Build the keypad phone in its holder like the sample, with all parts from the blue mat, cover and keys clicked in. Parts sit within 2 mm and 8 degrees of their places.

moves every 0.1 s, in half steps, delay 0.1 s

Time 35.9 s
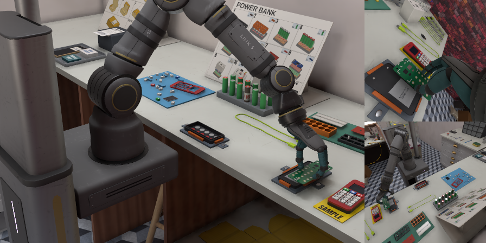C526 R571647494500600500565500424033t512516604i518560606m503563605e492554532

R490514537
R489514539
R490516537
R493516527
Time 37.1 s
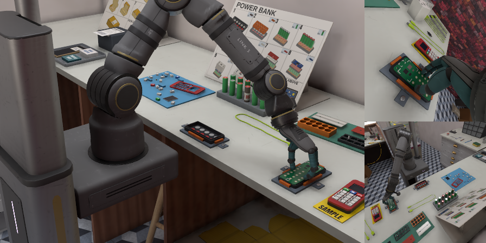C526 R569653502500600500564500423033t512516604i518560606m503563606e492556538

R500504500
hold
hold
hold
Rt501507499i500496499m500498499
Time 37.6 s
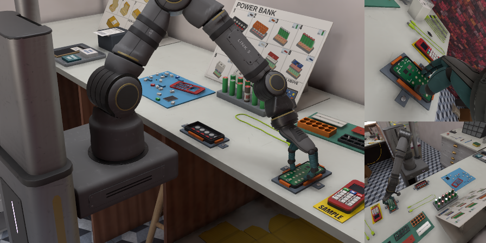C526 R569653502500600500564500423033t513516604i518560606m503563605e492556538

Rt500502500i500501500m500501500
Rt500497500i500505500m500503500
Ri500505500
Rt500496500i500505500m500503500
Rt500495500i500505500m500503500
Ri500505500m500503500
Rt500495500i500506500m500503501
R502498500t500494500
R502494500i500506500
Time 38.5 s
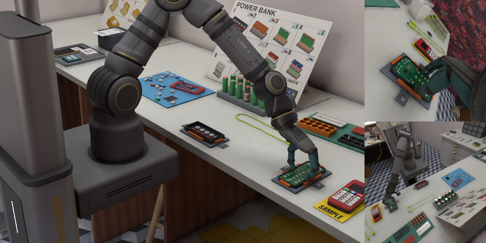C526 R569653502500600500564500423037t513515604i518564605m503565605e492556538

R502488500t500493500
R502482498t500500501i500501500
R500476500t500502500i500498500
R500474500t500503500i500497500m500499499
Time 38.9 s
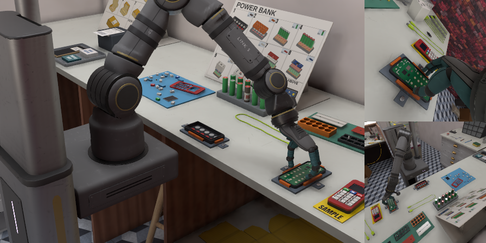C526 R569651502500600500564500423045t513510605i518569605m503567606e491555537

R500480500
Rm500499500
R502494500
hold
